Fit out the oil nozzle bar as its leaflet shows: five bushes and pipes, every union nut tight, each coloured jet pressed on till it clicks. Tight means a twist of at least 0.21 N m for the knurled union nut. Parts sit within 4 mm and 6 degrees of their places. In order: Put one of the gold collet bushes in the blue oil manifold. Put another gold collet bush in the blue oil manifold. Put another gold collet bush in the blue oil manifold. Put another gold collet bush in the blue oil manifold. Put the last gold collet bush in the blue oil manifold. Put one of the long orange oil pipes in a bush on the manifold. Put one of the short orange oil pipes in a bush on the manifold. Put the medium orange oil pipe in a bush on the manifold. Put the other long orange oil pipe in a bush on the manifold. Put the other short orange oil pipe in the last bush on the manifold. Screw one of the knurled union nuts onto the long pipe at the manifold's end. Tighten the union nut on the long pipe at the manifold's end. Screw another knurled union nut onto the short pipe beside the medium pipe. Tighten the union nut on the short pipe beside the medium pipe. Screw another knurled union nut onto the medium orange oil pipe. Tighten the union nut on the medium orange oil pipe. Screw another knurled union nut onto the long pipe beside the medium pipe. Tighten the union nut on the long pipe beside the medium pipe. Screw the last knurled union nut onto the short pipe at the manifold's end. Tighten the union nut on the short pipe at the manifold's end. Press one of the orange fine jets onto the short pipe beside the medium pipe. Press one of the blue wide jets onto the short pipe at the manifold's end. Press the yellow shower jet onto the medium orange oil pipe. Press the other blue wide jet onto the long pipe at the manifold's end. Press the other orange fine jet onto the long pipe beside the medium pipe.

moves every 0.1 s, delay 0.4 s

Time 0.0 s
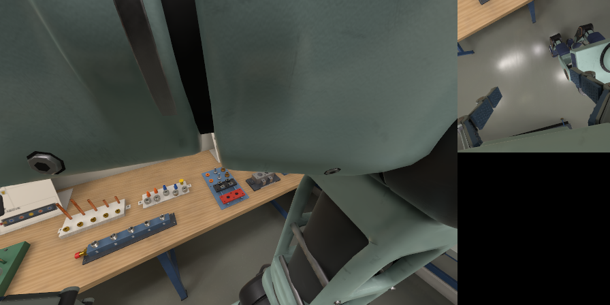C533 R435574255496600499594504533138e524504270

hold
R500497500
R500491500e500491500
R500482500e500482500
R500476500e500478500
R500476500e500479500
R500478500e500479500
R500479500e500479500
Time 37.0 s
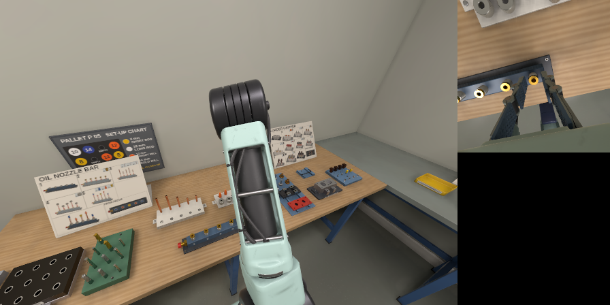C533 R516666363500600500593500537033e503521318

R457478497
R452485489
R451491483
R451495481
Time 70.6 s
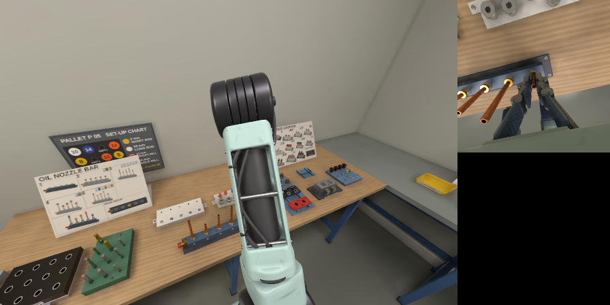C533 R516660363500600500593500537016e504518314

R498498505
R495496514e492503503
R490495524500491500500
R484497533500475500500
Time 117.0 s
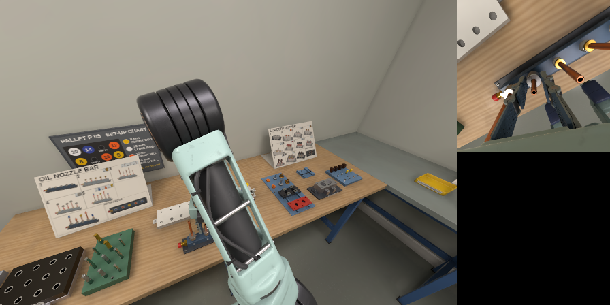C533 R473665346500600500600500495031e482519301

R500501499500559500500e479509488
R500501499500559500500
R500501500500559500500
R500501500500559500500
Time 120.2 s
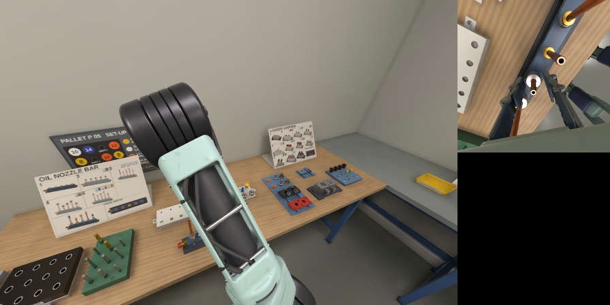C533 R473665346500600501595501468042e480520300

R500500500500440500500e515499508
R500500500500441500500
R500500500500442500500
R500500500500442500500
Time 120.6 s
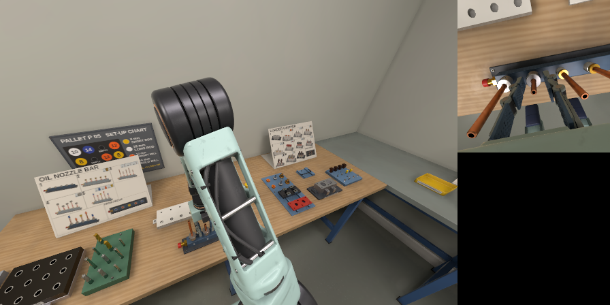C533 R473665346500600501585500553042e487519305

R500500500500440500500
R500500500500440500500
R500500500500440500500
R500500500500441500500e512501508
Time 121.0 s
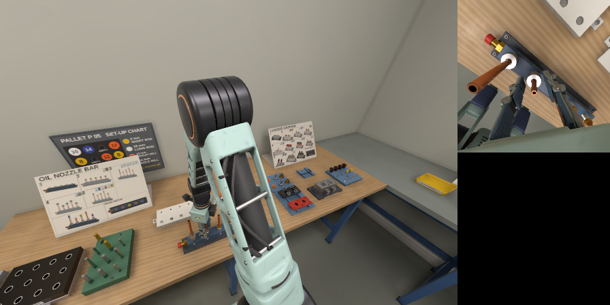C533 R473665346499600501512499599042e494518308

R500500500500441500500
R500500500500440500500
R500500500500441500500
R500500500500442500500
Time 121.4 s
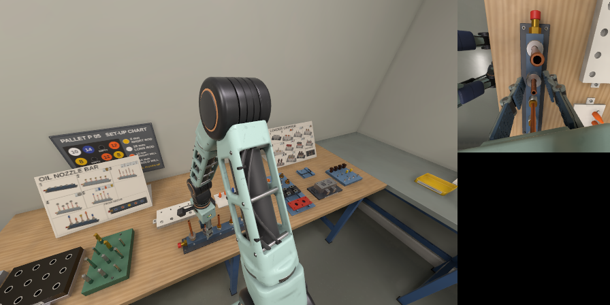C533 R473665346499600500429499571042e502518312

R500500500500442500500
R500500500500454500500
R500500500500477500500
hold
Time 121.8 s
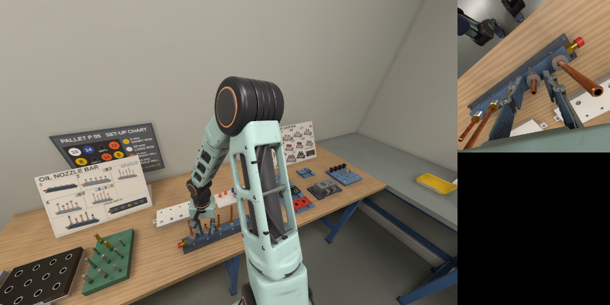C533 R473665346499600500402499478042e510520318

hold
R500500500500501500460
R500500500500500500460
R500500500500500500460
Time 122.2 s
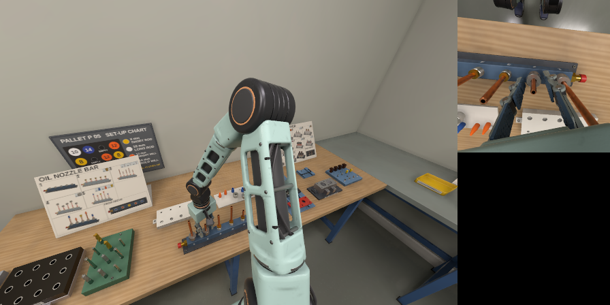C533 R473665346500600500427500432042e514521320

hold
hold
hold
R500500500500504500500
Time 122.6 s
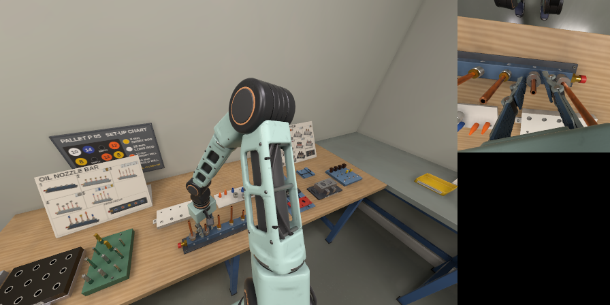C533 R473665346500600500427500432033e514521320

R500501500500525500500
R500501500500547500500
R500501500500558500500
R500501500500560500500
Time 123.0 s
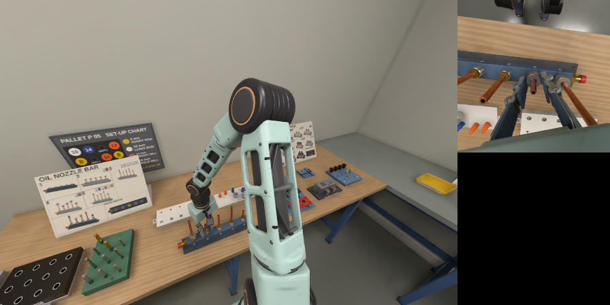C533 R473665346500600500427500432030e514521320

R500501500500560500500
R500501500500559500500
R500501500500559500500
R500501500500559500500
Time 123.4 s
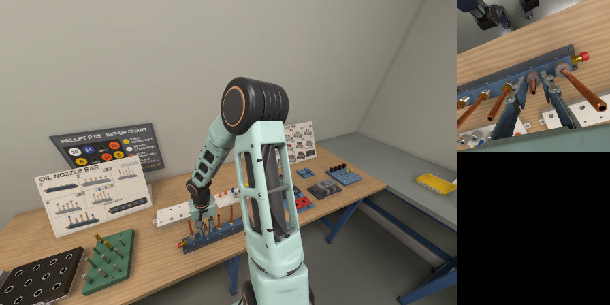C533 R473665346500600500402500483030e509520317

R500501500500559500500
R500501500500559500500
R500501500500560500500
R500501500500559500500
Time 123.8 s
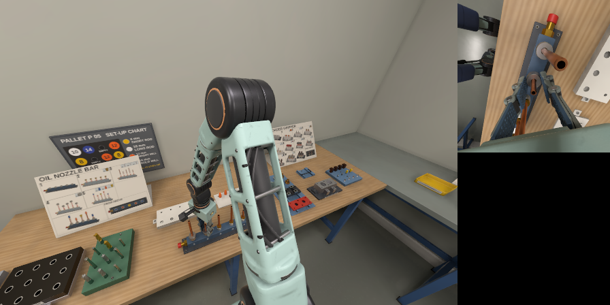C533 R473665346500600500425500566030e502519313

R500501500500559500500
R500501500500559500500
R500501500500559500500e480502489
R500501500500559500500
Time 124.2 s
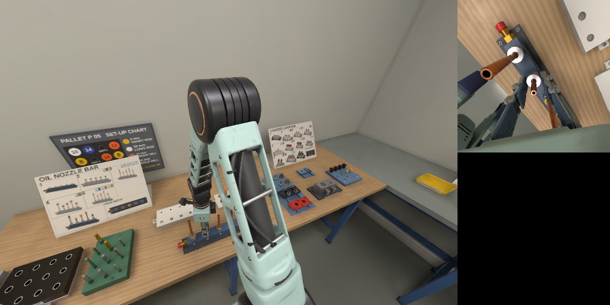C533 R473665346499600500505500600030e496518310

R500501500499559500500
R500501500499559500500
R500500500500559500500
R500501500500560500500
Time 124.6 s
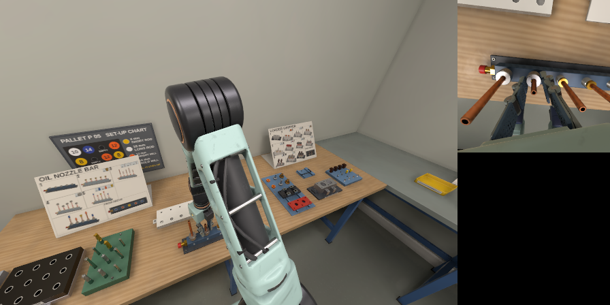C533 R473665346499600500581500559030e489519305

R500501500500559500500
R500501500500558500500
R500501500500559500500
R500501500500559500500
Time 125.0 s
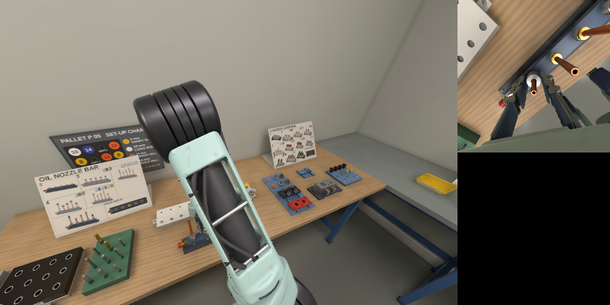C533 R473665346500600500597500475030e481520301

R500501500500560500500e477511486
R500501500500560500500
R500501500500559499500
R500501500500560499500
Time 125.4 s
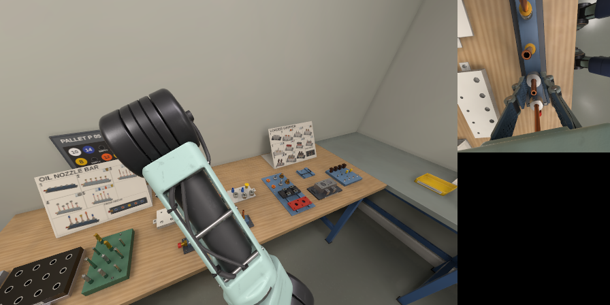C533 R473665346500600500541500409030e474523297

R500501500500561500500
R500501499500556500500
R501501499500535500500
R500501500501513499500
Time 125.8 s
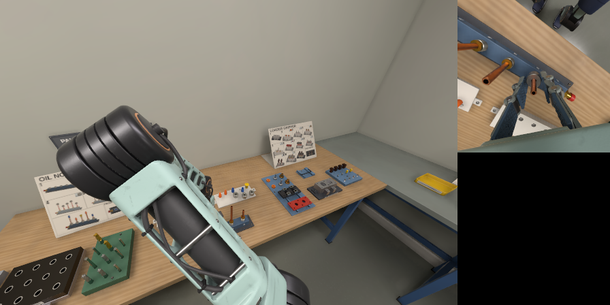C533 R473665346500600500456500410031e465527291

R500500500500503499500
hold
hold
R500500499500500500513
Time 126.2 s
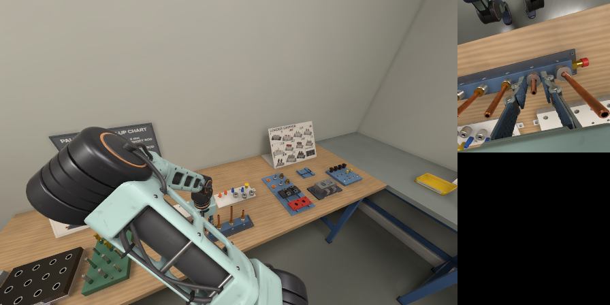C533 R473665346499600500407499464031e458532288

hold
hold
hold
R500499502
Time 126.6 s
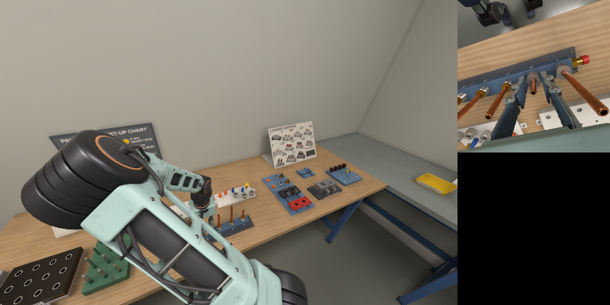C533 R473665346500600500406500466031e457532287

R497493510
R494486518500498500500
R494483524500483500500
R498483528500466500500e510495514
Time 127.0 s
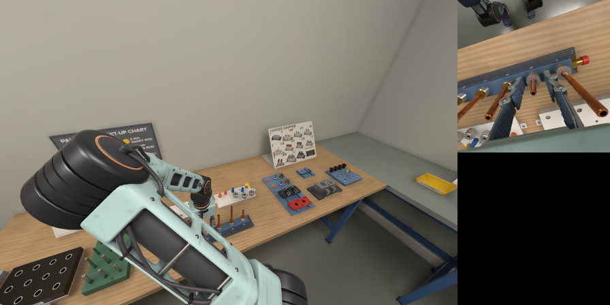C533 R473665346500600500406500466044e457532287

R504486530500453500500e515493521
R510490530500447500500e520493526
R514494529500446501500e522494528
R517497529501445501500
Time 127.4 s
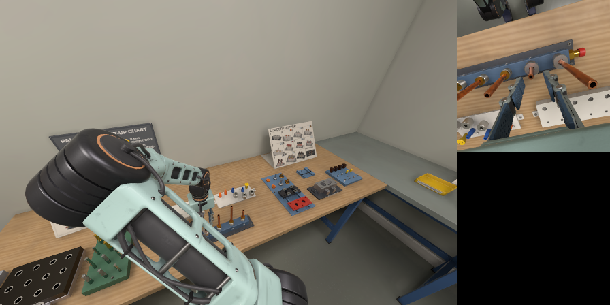C533 R472660353500600500410500456044e458532289

R519499528501446500500
R520500527501445500500
R521501527500444500500
R521502526500446500500
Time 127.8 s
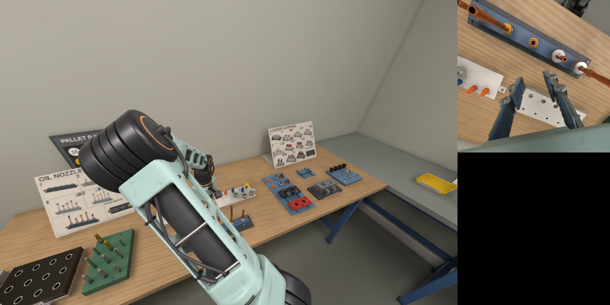C533 R475656365500600499465499406044e466529299

R522503526500445500500
R523504525501444500500
R523505524501445500500
R523505524500445500500e525507522
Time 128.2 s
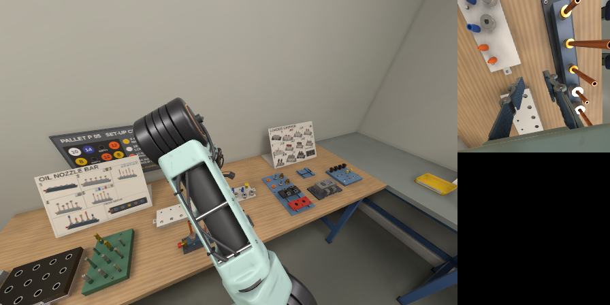C533 R483656377500600500544500410044e477528311

R522506524500445500500e525509522
R522507524500445500500e527509521
R523508524501446500500e528510520
R522509523501446501500e528512519
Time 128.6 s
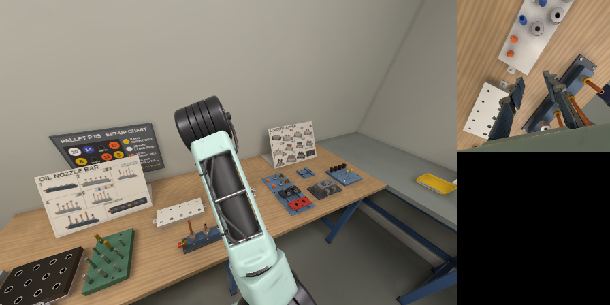C533 R493657388500600500596500473044e489530322

R519511521500449500500e526513518
R514511518500457500500e522513516
R507507511501475500500
R503503504501491500500
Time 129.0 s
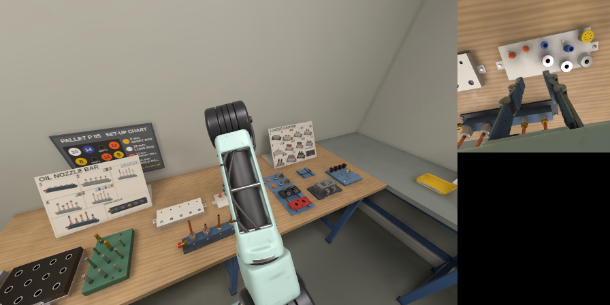C533 R503660399500600500586500552044e500534331

hold
hold
R500509500
R500517500
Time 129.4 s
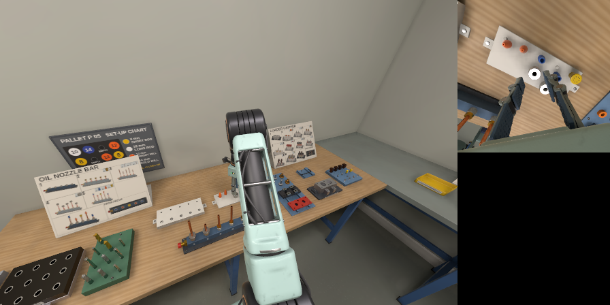C533 R509665406499600500540501591044e509539338

R500520500
R500517500
R500514500
R500510500
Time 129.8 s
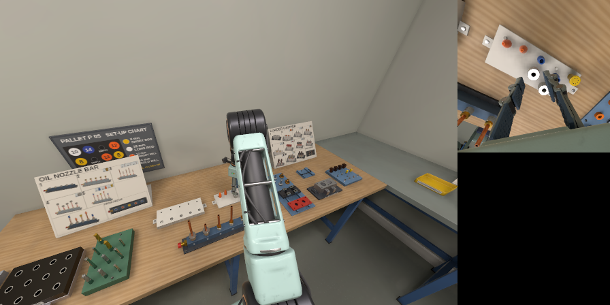C533 R509666407500600500539500592044e509540339

R500505500
hold
hold
hold
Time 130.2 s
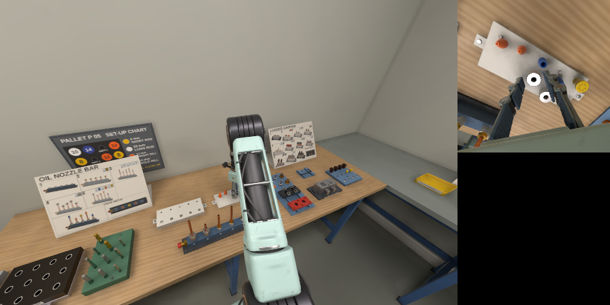C533 R509674406500600500539500592044e509544342

R500500500500500500460
R500500500500500500460
R500500500500500500460
R500500500500500500465
hold
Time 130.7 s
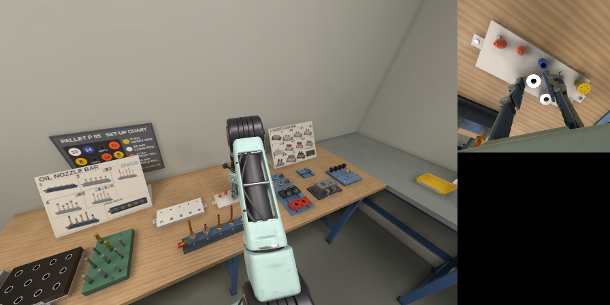C533 R509675406500600500539500592044e509545342

hold
R500494500
R500485500
R498475497
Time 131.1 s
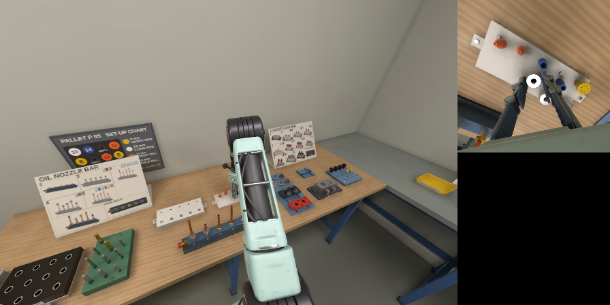C533 R509675406500600500539500592031e509545342

R495469492
R491468482500492500500
R485468472500478500500
R481469464499465500500
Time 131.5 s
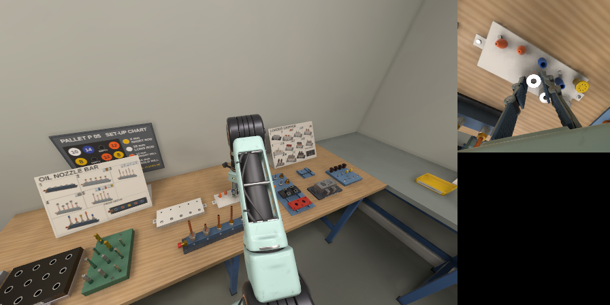C533 R509672406500600500539500592031e510543341

R480471460499456500500
R480474458499451500500
R480477457499450499500
R479479456499449499500
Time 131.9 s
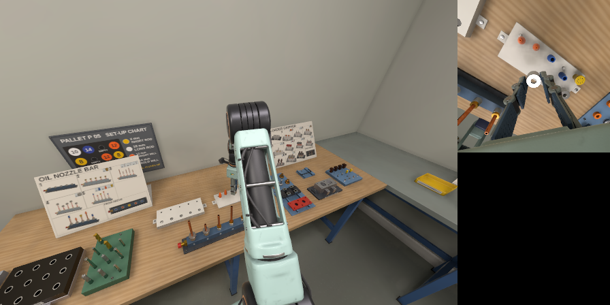C533 R505659399499600501525499597031e510532331

R480480455499450500500
R482483454499450500500
R485486453499450500500
R489492457499456500500
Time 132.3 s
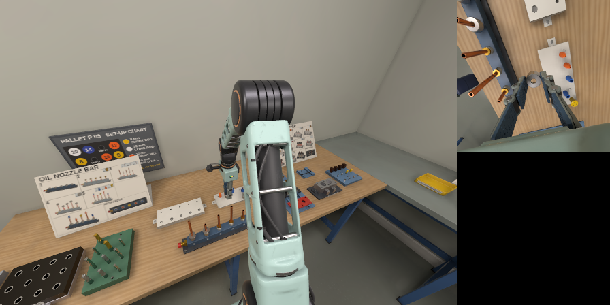C533 R496647381500600501456499590031e513519316

R495499467499466500500
R499504481498479500500
R500503492499491500500
hold
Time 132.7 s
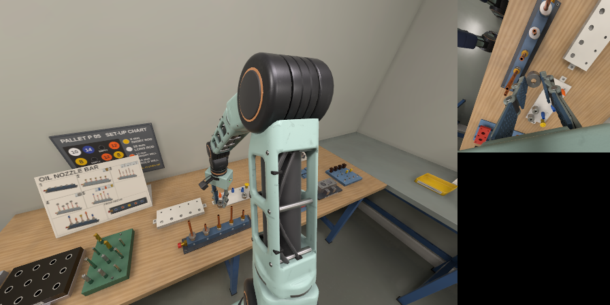C533 R489639361500600501406499535031e516511301

hold
hold
R500507501
R500513501
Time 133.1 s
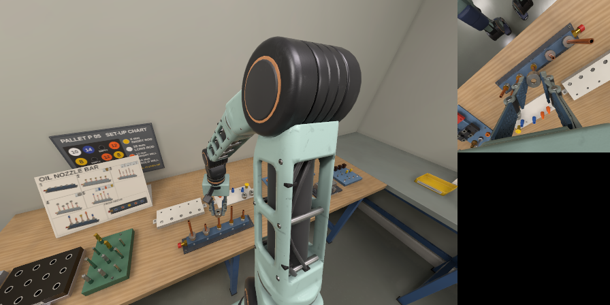C533 R487640351500600500400500501031e517508295

R501514500
R500510500e496503506
R500508499e495502504
R500508500500499500500
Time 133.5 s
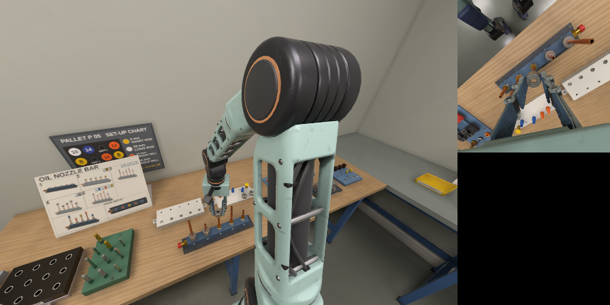C533 R487641352500600501400500501031e516509296

R500515500500493500500
R500524500500488500500
R500529500501485500500
R500528500501484500500
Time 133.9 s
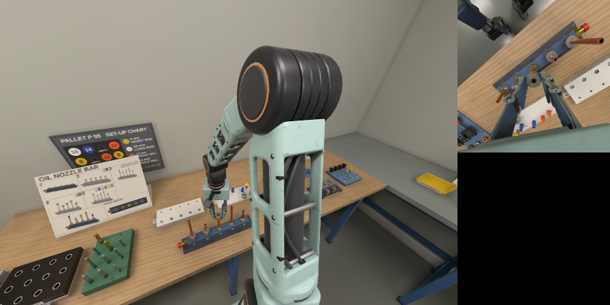C533 R487646352500600500400500501031e515510300

R500522500500485500500
R500516500500485500500e506510517
R500511500500485500500e511508514
R501508500500486500500e511506511
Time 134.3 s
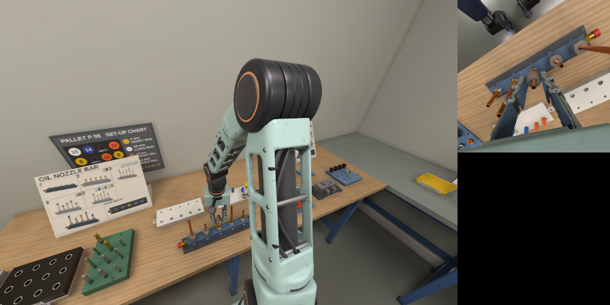C533 R487655352500600500401500486031e514514307

R500505500500492500500e508504508
R500504500500497500500e505503505
Re503502503
hold
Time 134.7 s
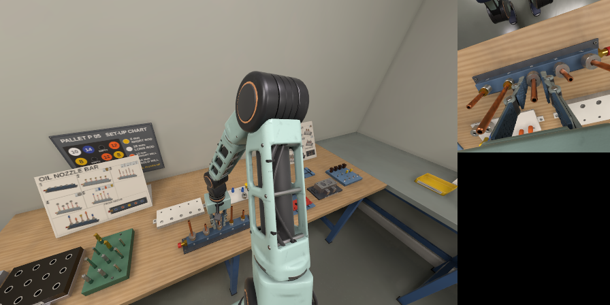C533 R487663352500600500407500464031e516518315

hold
hold
R501503499500525500500
R501502499500550500500
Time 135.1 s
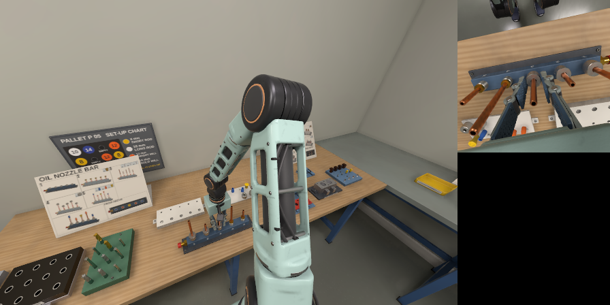C533 R487664352499600500410500456031e519519318

R501502499499560500500
R500502499499560500500
R500502499500561500500
R500502499500561500500
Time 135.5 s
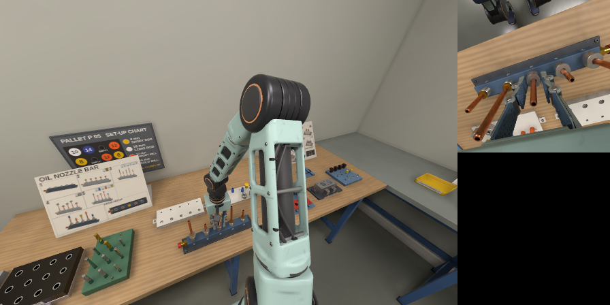C533 R487664352499600501402499480031e518519317

R500502499500561500500
R500502499500560500500e480500493
R500502499500561500500
R500502499500561500500
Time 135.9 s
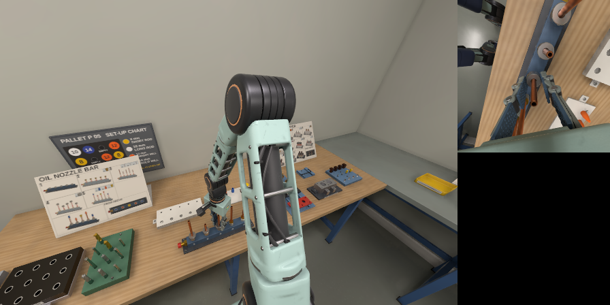C533 R487664352500600501422499563031e511518315

R500502499500561501500
R500502499500561501500
R499501500500561500500
R499501500499560500500e477503494
